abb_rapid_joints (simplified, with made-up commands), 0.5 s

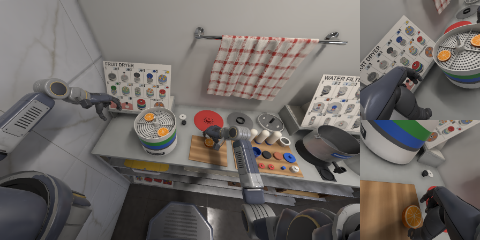R joints 28 17 -33 89 30 -71 -41, 508 -136 852, 6 -4 -100, 72 70 2, 47, tips 15 4 124, 15 89 126, 6 43 74, -10 40 66, -22 39 59. L joints 80 81 -81 90 93 -64 -20, 498 382 1052, 0 0 -100, -90 44 0, 69, tips 15 -5 124, 24 -88 125, 6 -89 125, -10 -40 66, -21 -39 59. Torso joints 644. Base. Head 5 50. Camera 110 8 1500, 64 6 -77, 9 -100 0
T_ROB_R: MoveAbsJ [28.1,16.6,-33.2,89.2,30.1,-70.8,-40.5], v10, fine, tool0;
T_ROB_R: g_MoveTo 46.5;
T_ROB_R: Set_thumb [15.5,4.4,124.2];
T_ROB_R: Set_index [14.5,88.6,125.6];
T_ROB_R: Set_middle [6.3,43.3,74.3];
T_ROB_R: Set_ring [-10.2,40.0,66.1];
T_ROB_R: Set_little [-21.8,38.9,59.3];
T_ROB_L: MoveAbsJ [80.4,80.5,-81.1,89.7,92.8,-63.6,-20.4], v10, fine, tool0;
T_ROB_L: g_MoveTo 68.5;
T_ROB_L: Set_thumb [14.7,-5.0,124.2];
T_ROB_L: Set_index [23.9,-88.4,125.5];
T_ROB_L: Set_middle [6.1,-88.6,124.9];
T_ROB_L: Set_ring [-9.6,-40.3,65.6];
T_ROB_L: Set_little [-21.2,-39.4,59.0];
Set_torso [643.7];
Set_base [0.0,0.0,0.0];
Set_head [5.1,50.0];

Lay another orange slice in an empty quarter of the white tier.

T_ROB_R: MoveAbsJ [28.3,15.7,-33.1,87.0,30.2,-68.3,-42.4], v40, fine, tool0;
T_ROB_R: g_MoveTo 39.7;
T_ROB_R: Set_thumb [15.5,9.9,124.2];
T_ROB_R: Set_index [15.5,82.1,125.6];
T_ROB_R: Set_middle [6.3,43.3,74.4];
T_ROB_R: Set_ring [-10.3,39.9,66.1];
T_ROB_R: Set_little [-21.5,38.9,59.3];
T_ROB_L: MoveAbsJ [80.4,80.5,-81.1,89.6,92.8,-63.6,-20.5], v10, fine, tool0;
T_ROB_L: g_MoveTo 68.7;
T_ROB_L: Set_thumb [14.7,-5.0,124.3];
T_ROB_L: Set_index [23.9,-88.5,125.5];
T_ROB_L: Set_middle [6.1,-88.8,125.0];
T_ROB_L: Set_ring [-9.6,-40.1,64.8];
T_ROB_L: Set_little [-21.0,-39.4,58.8];
Set_head [5.2,49.9];
